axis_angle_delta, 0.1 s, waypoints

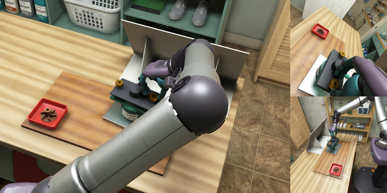R 527 -118 1034, 1 0 -100, 34 94 0, 32, tips 15 23 125, 24 70 126, 6 71 125, -10 40 66, -22 39 59. Base. Camera -229 -196 1836, 67 9 -73, 20 -98 6

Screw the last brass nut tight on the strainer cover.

position: -0.1 0.0 -0.3; rotation: 0.00 0.01 1.00 61.3; gripper: 3.2; thumb: 0.0 0.0 0.0; index: 0.0 0.0 0.0; middle: 0.0 0.0 0.1; ring: 0.0 0.0 -0.2; little: 0.0 0.0 0.0
base: 0.0 0.0 0.0
